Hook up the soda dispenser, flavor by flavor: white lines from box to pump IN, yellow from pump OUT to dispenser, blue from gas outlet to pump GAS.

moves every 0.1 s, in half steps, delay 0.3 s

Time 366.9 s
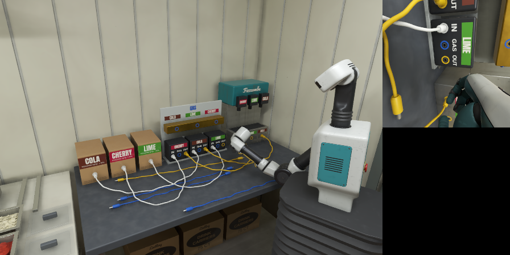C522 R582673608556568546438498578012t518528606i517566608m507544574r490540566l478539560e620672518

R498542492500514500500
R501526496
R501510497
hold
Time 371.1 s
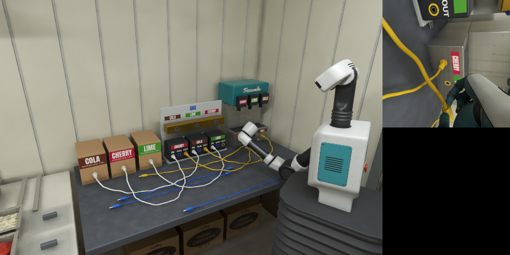C522 R607667616567568531458500591004t518533606i519559608m507545563r490542557l478541551e632673530

R565410534507502487500
R560402529507500487500
R552396523507500489500
R546394519505498490500
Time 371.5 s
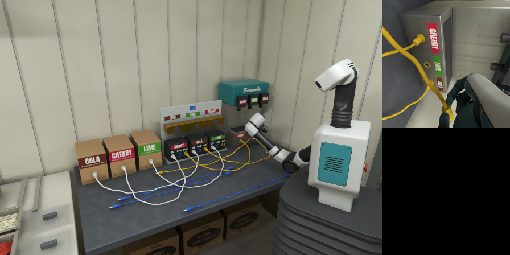C522 R622652625573560533459499591004t518533606i519559608m507545563r490542557l478541551e640669542

R540388514505498490500
R535386512505498490500
R528384508506498492500
R525382507506498492500
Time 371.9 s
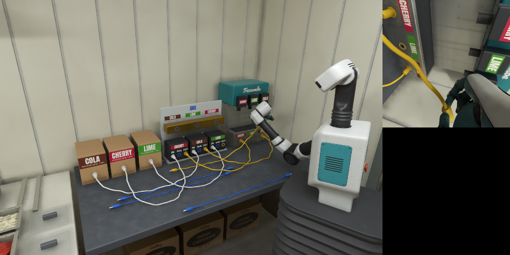C522 R632632630577553536459499591004t518533606i519559608m507545563r490542557l478541551e645661553

R525384505506498492500t501508496i501491495
R525384507506498492500i501491496r500501499
R525384507505496490500
R525384505505496490500t500510495i502489495
